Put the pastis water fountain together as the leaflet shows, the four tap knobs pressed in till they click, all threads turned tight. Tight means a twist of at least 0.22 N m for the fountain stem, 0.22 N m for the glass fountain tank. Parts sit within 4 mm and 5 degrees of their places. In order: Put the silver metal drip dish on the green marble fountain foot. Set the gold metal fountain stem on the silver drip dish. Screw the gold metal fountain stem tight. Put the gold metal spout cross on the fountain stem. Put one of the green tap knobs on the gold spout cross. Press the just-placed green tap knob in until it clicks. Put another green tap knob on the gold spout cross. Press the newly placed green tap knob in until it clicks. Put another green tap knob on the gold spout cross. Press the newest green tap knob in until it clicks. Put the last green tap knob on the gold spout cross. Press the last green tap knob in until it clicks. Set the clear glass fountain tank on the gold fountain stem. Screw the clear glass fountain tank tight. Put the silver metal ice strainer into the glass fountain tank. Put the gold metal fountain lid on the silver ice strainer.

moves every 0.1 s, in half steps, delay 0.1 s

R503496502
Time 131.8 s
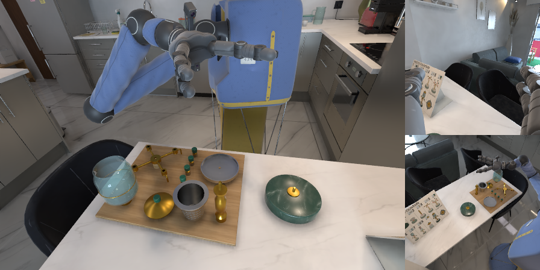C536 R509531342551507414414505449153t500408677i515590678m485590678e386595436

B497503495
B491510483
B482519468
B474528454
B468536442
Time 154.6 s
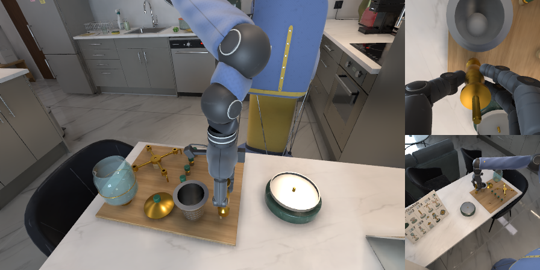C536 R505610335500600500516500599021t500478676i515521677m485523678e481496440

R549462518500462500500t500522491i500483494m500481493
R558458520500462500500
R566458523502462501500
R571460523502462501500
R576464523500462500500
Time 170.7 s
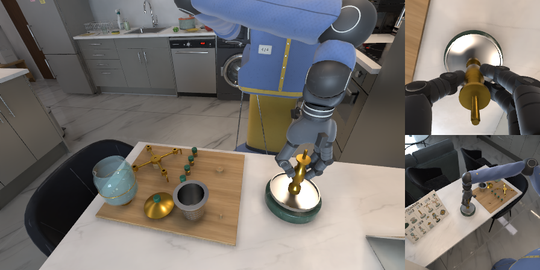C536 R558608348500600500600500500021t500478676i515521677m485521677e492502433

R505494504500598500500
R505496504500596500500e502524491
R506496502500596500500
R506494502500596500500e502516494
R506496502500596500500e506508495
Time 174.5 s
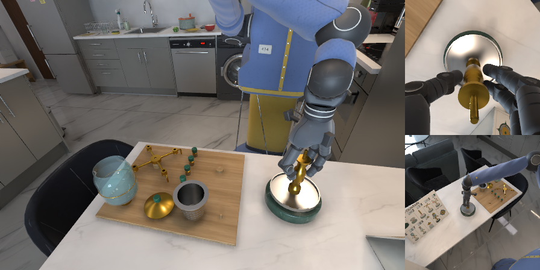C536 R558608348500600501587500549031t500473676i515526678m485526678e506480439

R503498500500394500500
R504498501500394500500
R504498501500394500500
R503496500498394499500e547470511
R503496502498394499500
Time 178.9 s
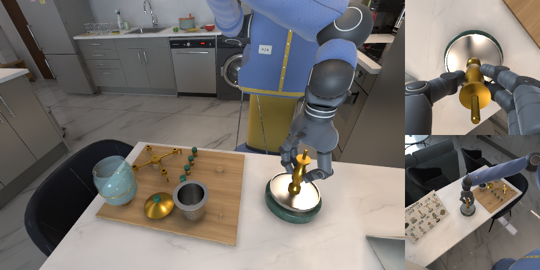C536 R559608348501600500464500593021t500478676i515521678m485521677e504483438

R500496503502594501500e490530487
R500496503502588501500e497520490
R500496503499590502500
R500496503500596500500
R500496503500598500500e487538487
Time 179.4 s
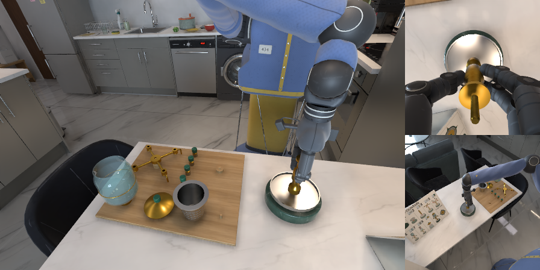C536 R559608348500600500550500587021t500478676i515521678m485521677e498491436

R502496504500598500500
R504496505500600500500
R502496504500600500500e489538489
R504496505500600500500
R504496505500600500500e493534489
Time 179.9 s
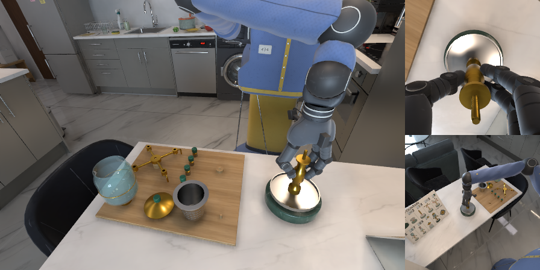C536 R558608348500600500599500511021t500478676i515521678m485521677e493501433

R505496504500600500500
R506496505500598500500
R505496504500596500500e500528490
R505496504500596500500
R508496503500596500500e502516494
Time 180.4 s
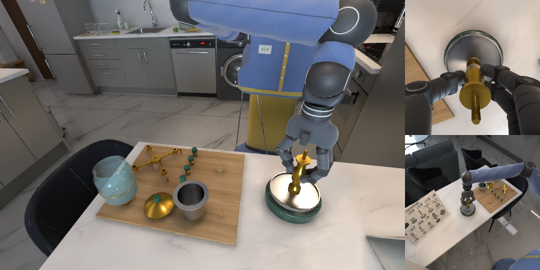C536 R558608349500600500569500427021t500478676i515521678m485521677e490509432

R506496502500596500500e505506496
R506496502500596500500e509504495
R506496502500592500500e507500498
R506496502500576500500e509484502
R506496502500554500500e515470504
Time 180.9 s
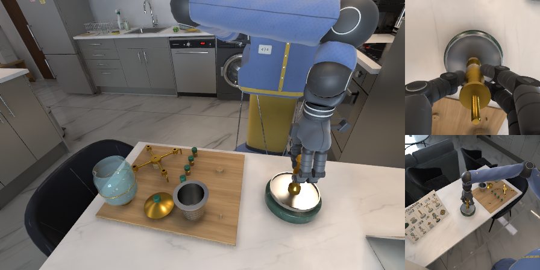C536 R559608349500600500488500401020t500478676i515521678m485521677e490510431

R504496501500528500500
hold
hold
R504496501500500500500t500516493i500487495m500488496
Rt500505498i500496499m500496499e507492501
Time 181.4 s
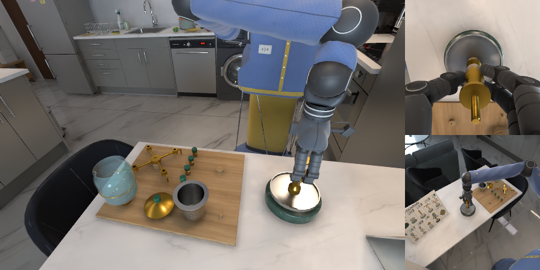C536 R559608349500600500470500405021t500478676i515521678m485521677e491506432

Rt500499500i500501500m500501500
Rt500498500i500502500m500502500e507492501
Rt500497500i500503500m500503500
hold
hold
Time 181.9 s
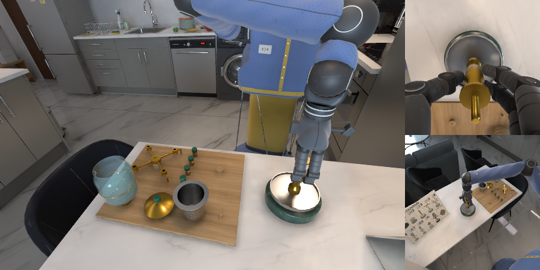C536 R559608349500600500470500405027t500475676i515524678m485524678e492503433

hold
Rm500500499
hold
R502498501500490500500
R500498503500454500500
R500498503500418500500e512478504
R500498503499402502500m500500501
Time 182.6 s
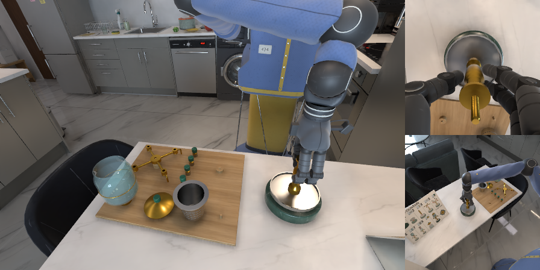C536 R559608349500600500493500400029t500474676i515525678m485525677e492503433

R502496501499398502500t500499500i500501500m500501501
R500496500500398500500e519470505
R498496499500398500500
R500496500500400500500e522468507
R501498498500400500500
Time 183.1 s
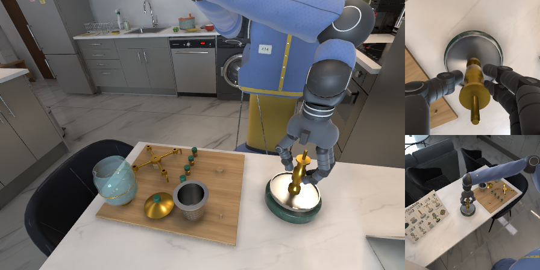C536 R558608349500600500577500437031t500473676i515526678m485526678e496493435

R503498500500396500500e528468507
R503498500500394500500
R501496498500394500500e534464509
R501498498500394500500
R503496500500394500500
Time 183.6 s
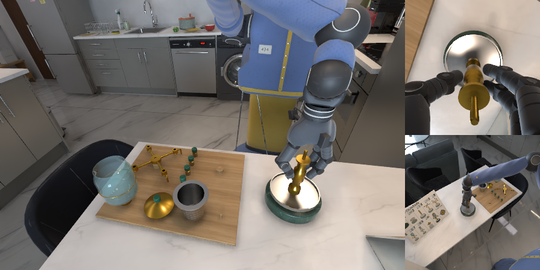C536 R558608348500600500596500529031t500473676i515526678m485526678e504483438

R503498500500394500500e538468510
R504496501500394500500
R504496501500394500500
R504498501498394499500e543470510
R503498500498394499500
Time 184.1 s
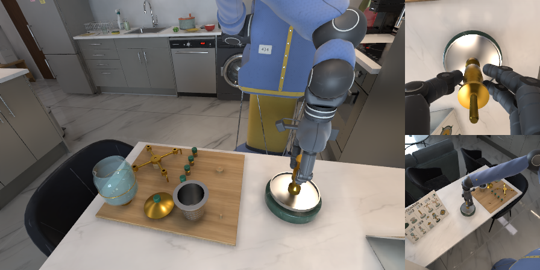C536 R559608348500600501527499596031t500473676i515526678m485526678e514473441

R503496502500394500500
R503498502500394500500
R503498502500394500500e548478510
R503498502500396500500
R503496502498398499500e536488505
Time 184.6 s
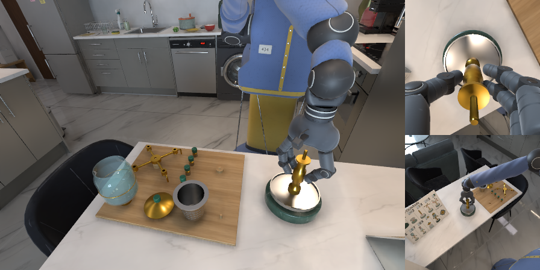C536 R559608348500600500433499574031t500473676i515526678m485526678e527465445

R502496504498400499500e514498501
R502496504500402500500e500504497
R502498504501404498500e496508495
R500500503501404498500e498508493
R500498503500404500500e498506493
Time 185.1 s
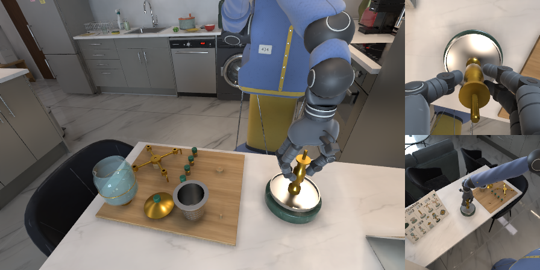C536 R559608349500600500400500491031t500473676i515526678m485526678e532462447

R502498504500404500500e496506495
R502498504500404500500e498508496
R500498503500408500500e498508496
R502496501500440500500
R502498501500478500500e499506494
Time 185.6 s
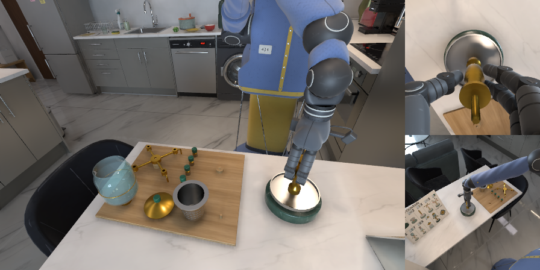C536 R559608349500600500442500418031t500473676i515526678m485526678e532462447

hold
hold
Rt500502500i500496500m500497500
Rt500504500i500495500m500495500
Ri500495500
Rt500504500i500499499m500495500
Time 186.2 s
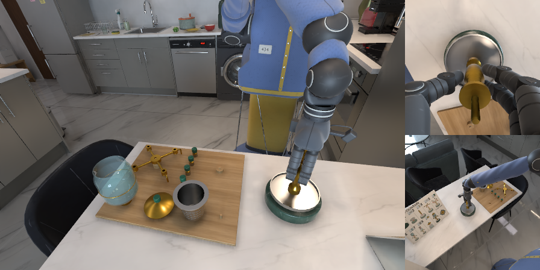C536 R559608349501600500446500416027t500475676i515524678m485524678e532462447

Rt500502499i500496498m500498499
Rt500511496i500489497m500491497
Rt500520492i500483494m500485494
Rt500522490i500481493m500482493
R503496502500504500500t500522490i500481493m500482493
R502496501500540500500
R503496500499584502500t500521491
R503496500500606500500
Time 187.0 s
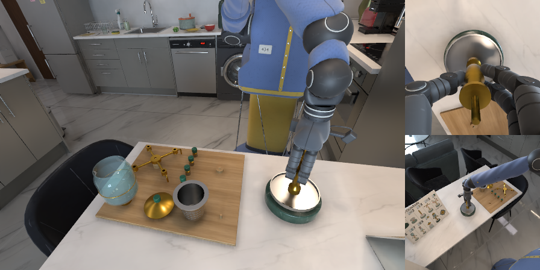C536 R559608349500600500436500423021t500478675i515522678m485521677e530462447

R503496500500610500500
R503496500500610500500
R503496500500612500500
R501496498500612500500e446554475
R501496498500610500500e442566470
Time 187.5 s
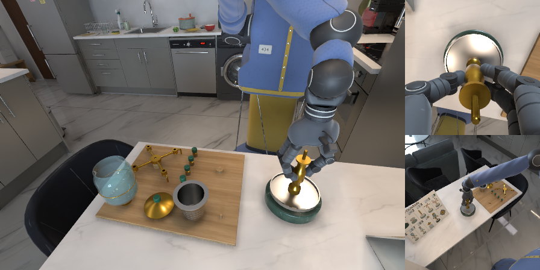C536 R560608348500600500401500515020t500478676i515521678m485520677e516471443

R500496500500610500500
R500496500500610500500
R500496500502608501500
R500496500502604501500
R499496502500598500500
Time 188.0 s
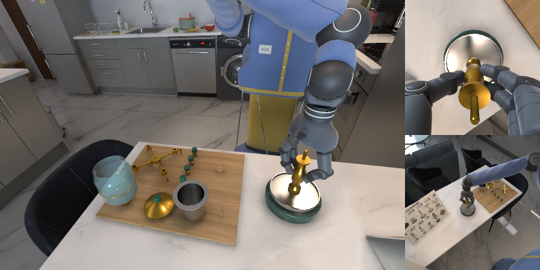C536 R559608348500600500462500593020t500478676i515521678m485520677e503485437

R500496503500590500500e489524491
R500496503500588500500
R500496503502592501500
R499496504502598501500e487536487
R499496504500600500500
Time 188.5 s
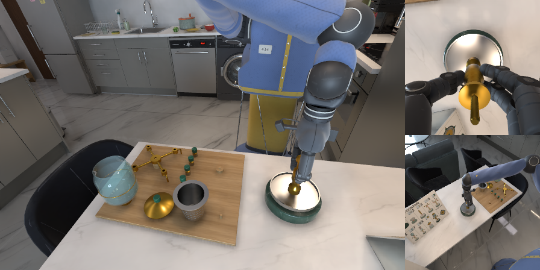C536 R559608348500600500548500588020t500478676i515521678m485520677e497493435

R501496506499600502500
R501496506500600500500
R502496504500600500500e492534491
R504496505500600500500
R504494505500598500500
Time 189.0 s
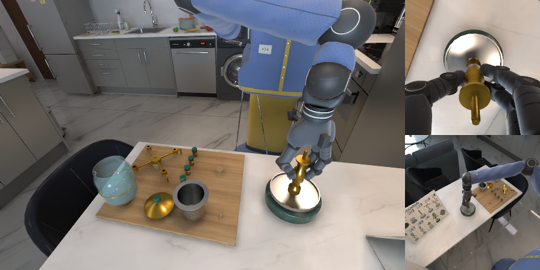C536 R558608348500600500599500513020t500478676i515521678m485520677e492502433

R504496505500598500500e495530491
R504496505500598500500
R506494505500596500500
R506494505500596500500e502524491
R505496504500596500500e505512494
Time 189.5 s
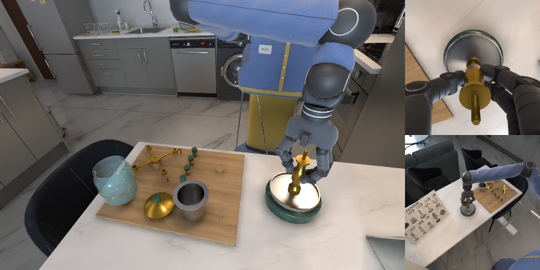C536 R558608349500600500570500429020t500478676i515521678m485520677e489510431

R506496502500596500500e508502496
R506494502500596500500e508504496
R506496502500584500500e508494499
R506496502500568500500e513476503
R506494502500544500500e516472502
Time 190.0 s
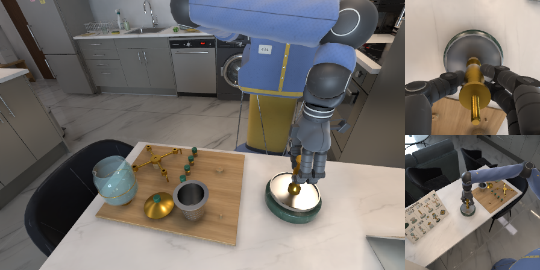C536 R559609349500600500490500400020t500478676i515521678m485520677e490510431

R504494501500520500500
hold
hold
hold
hold
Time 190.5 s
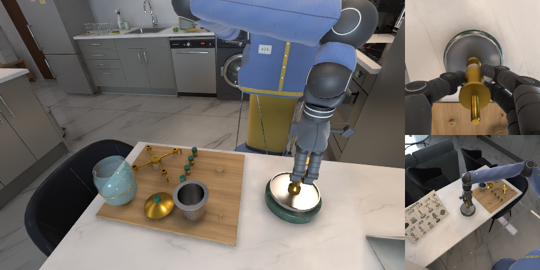C536 R559609349500600500470500405020t500478676i515521678m485520677e491506432

Rt500511496i500491497m500491497
Rt500499500i500499500m500499500e507490501
Rt500498500i500501500m500501500
R503496502t500498500i500503500m500503500
Rt500498500
hold
Rt500500499
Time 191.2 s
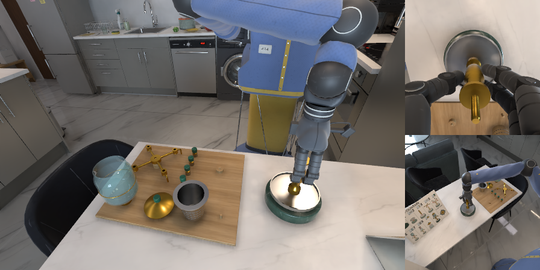C536 R559608349500600500470500405027t500474676i515524678m485524678e492504432

Rt500501500
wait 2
R503498502500478500500e507492501
R502498501500438500500
R502496501500410500500
R502498501500402500500e515472507
R499498502500402500500
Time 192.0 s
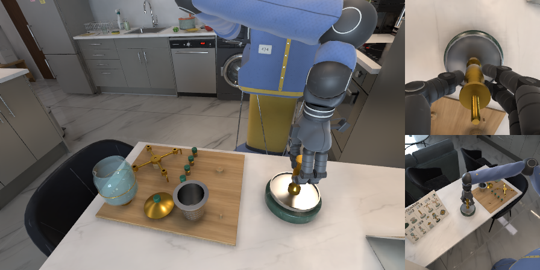C536 R559608349500600500509500400027t500475676i515525678m485524678e493501433

R500496500500402500500
R500496500500400500500e521468506
R500498500500398500500
R501496498500398500500
R503498500500398500500e527468508
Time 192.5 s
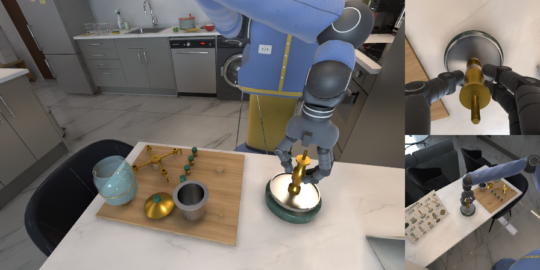C536 R558608349500600500586500449027t500475676i515525678m485524678e498491436

R503498500500398500500
R503498500500394500500e533464510
R501498498500392500500
R501496498500392500500t500500499
R503496500498392499500e537466511
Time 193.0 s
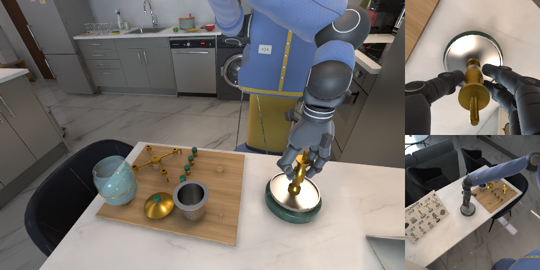C536 R558608348500600501590500543027t500475676i515525678m485524678e506481439

R504498501498392499500
R503496502500392500500
R504498501500392500500e548470510
R506496499498392499500
R506496502500392500500
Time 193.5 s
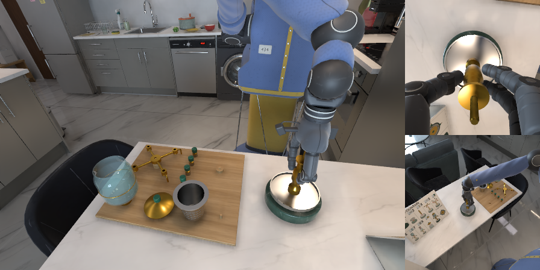C536 R559608348500600501510499599028t500474675i515525678m485524678e518471442

R503498502500392500500
R503498502500396500500i500501500m500501500e548480510
R500498503498402499500
R502496504498404499500t500500501e528492504
R502496504500406500500e511500499
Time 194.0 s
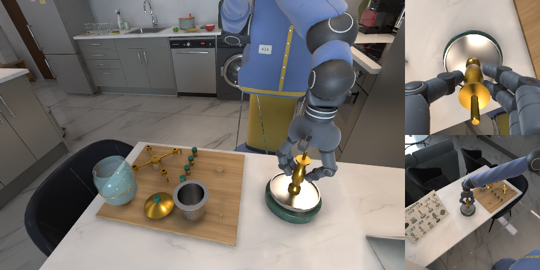C536 R559608348500600500422500563028t500474675i515525678m485524678e531463446

R502498504500416500500e501506496
R503500502501450498500t500501500
R502498501500482500500
hold
hold
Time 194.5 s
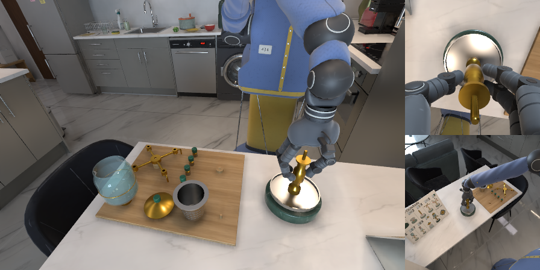C536 R559608348500600500400500509029t500474676i515525678m485525678e533462447

Ri500499500
Rt500504500i500495500m500495500
hold
Rt500499500i500495500
Rt500501500i500499500m500499500
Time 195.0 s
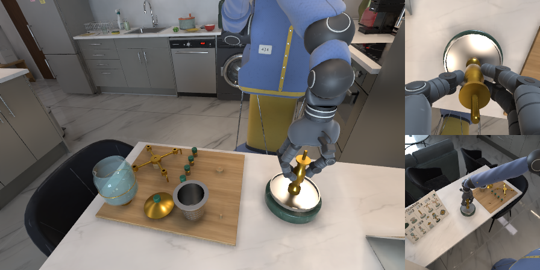C536 R559608348500600500400500509025t500475677i515522679m485522678e533462447

Rt500511496i500492497m500493497
Rt500520493i500486495m500487495
Rt500525489i500482492m500483493
Ri500482493
R502498501500530500500t500523490m500483494
R500496500500574500500i500482493
R500496500500602500500
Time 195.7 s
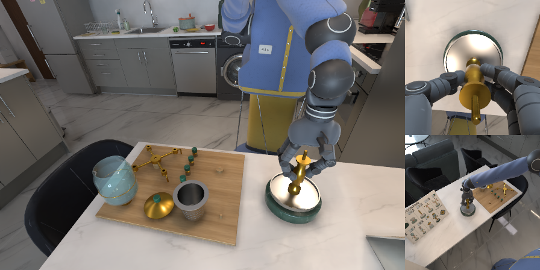C536 R560608348500600500403500526021t500478676i515521678m485520677e532463446

R500496500500610500500
R500496500500610500500
R500496500500610500500
R500496500499610502500
R499496502499610502500e444558474
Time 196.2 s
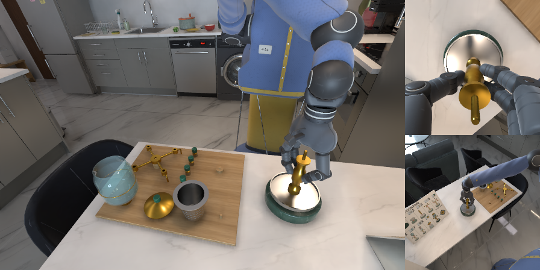C536 R559608348500600500472500596021t500478676i515521678m485520677e517471442

R499496502500608500500
R499496502500606500500
R500496503500606500500
R500496503500606500500e474542485
R499496504500598500500
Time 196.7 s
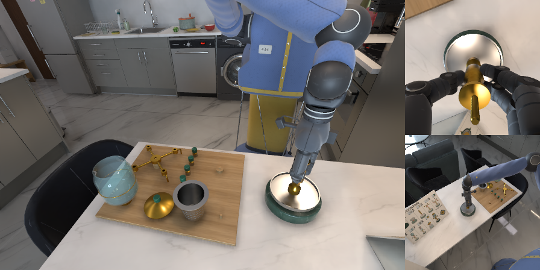C536 R558608348501600500567500575021t500478676i515521678m485520677e503484438

R502496504502584501500
R502496504502572501500e495522491
R502496504499568502500
R502496504499566502500e495518494
R502496504500558500500
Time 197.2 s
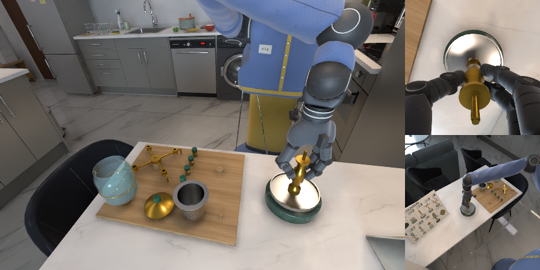C536 R558609348500600500600500509021t500478676i515521678m485520677e498491436

R502496504500552500500
R502496504500550500500e499518492
R503496502502550501500e506506495
R505496504502550501500e508504496
R505496504500552500500e511494499
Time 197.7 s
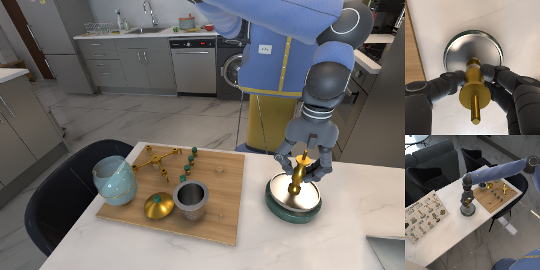C536 R558609348500600500592500461021t500478676i515521678m485520678e496494435

R502496504499552502500
R503496502499544502500e504506495
R503496502500532500500
R502498501500498500500
hold
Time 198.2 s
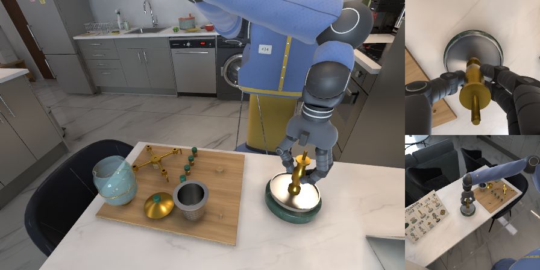C536 R558609349500600500572500431020t500478676i515521678m485521678e495494435

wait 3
Rt500519492i500485494m500484494
Rt500508497i500493498m500493498
Rt500499500i500501500m500501500
Rt500498500i500502500m500502500
Rt500497500i500503500m500503500
Rt500496500i500503500m500504500
Rt500490500i500510500m500511500
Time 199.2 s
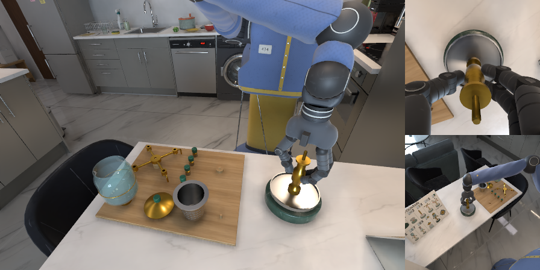C536 R558609349500600500576500435026t500476676i515524678m485523678e496494435

Rt500483501i500520500m500518500
Ri500516500m500515500
Rt500491500i500509500
hold
hold
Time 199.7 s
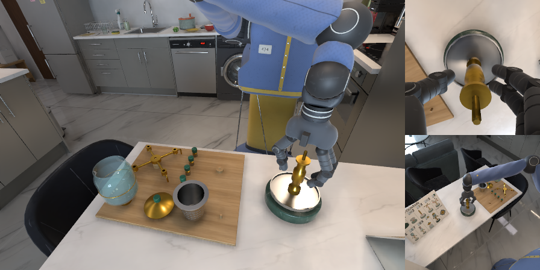C536 R558609349500600500576500435060t500458677i515542678m485541678e496494435

Rt500499500
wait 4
R503484502
R503466502
R502454501e515470509
R502450501e525456514
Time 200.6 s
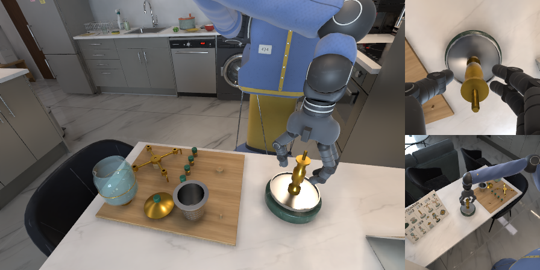C536 R558604349500600499576499435062t500457677i515542678m485542678e496492436

R503442500e523454516
R504436501500498500500e519462515
R500434503499492502500
R496434505493482502500
R491446508484466505500
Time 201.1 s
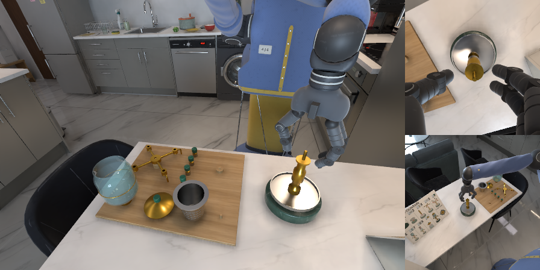C536 R558588349500600498579499438062t500457677i515542678m485542678e500480441

R485466513474450508500
R479478517467444510500e426474549
R475484519462446513500e417478554
R471488521458448518500e425474558
R470492522457450520500e433474560
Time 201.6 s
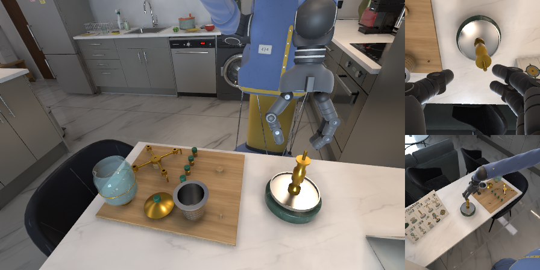C536 R552581352497595469598497481063t500457677i515542678m485542678e486469454

R468494525458452525500
R462498526461454530500
R456502527465456536500
R449506529468456541500
R444508530476456547500e468488538
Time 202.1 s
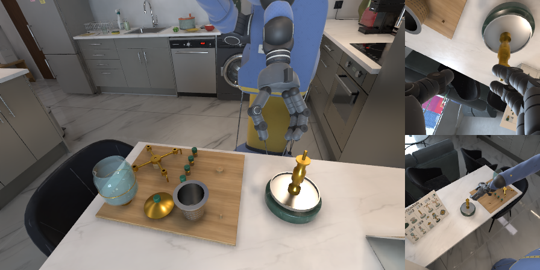C536 R541581357494577436594526522063t500457677i515542678m485542678e472463469

R440508532483458551500e476488534
R437512535495460552500
R432514536504460554500e455510531
R427516535508460555500e429540526
R425520535510462556500e428544527
